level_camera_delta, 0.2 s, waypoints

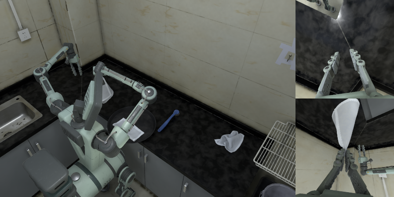R -338 960 1294, -18 70 69, -98 -12 -14, 3. L -595 1146 1563, 11 99 -9, -99 12 6, 36. Camera 2027, -1 68 74, 100 1 0

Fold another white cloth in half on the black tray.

R446515532494492507502 L472497531499494501500
